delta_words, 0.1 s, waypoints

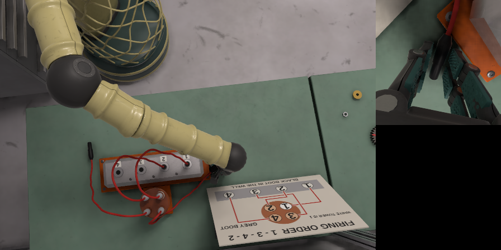R 119 1154 62, -6 100 -4, -65 0 76, 26. Camera 1175, 0 98 18, 100 0 0

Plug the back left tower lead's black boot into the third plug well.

R left 1 up 1 close 26
